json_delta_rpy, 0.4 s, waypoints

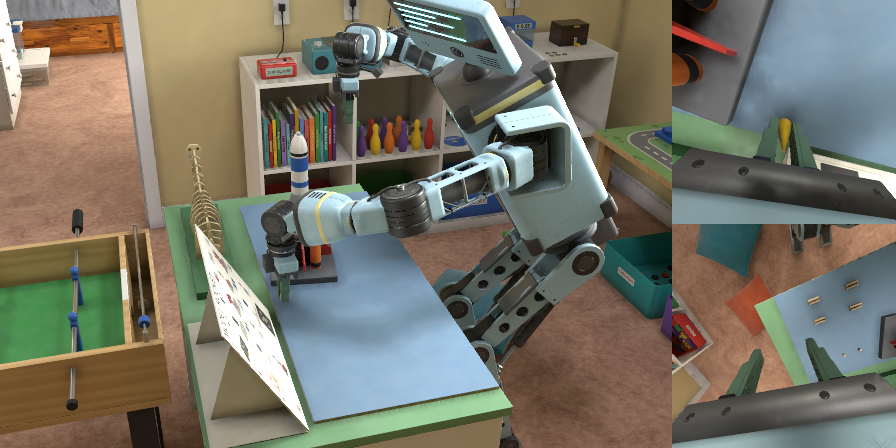R 418 -302 270, 0 0 -100, 0 100 0, 59. L 634 258 31, 0 0 -100, -24 97 0, 17. Base. Camera 652 1841 1096, -8 -87 -48, -100 9 0

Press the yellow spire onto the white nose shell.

{"right": {"position": {"x": -0.3, "y": 0.0, "z": 0.2}, "rotation": {"roll": -0.1, "pitch": -0.1, "yaw": 0.0}}, "left": {"position": {"x": -4.8, "y": -15.6, "z": 152.8}, "rotation": {"roll": 0.0, "pitch": 0.0, "yaw": 1.9}, "grip": 0.00}, "base": {"forward": 0.0, "left": -0.1, "turn_left": 0.0}}
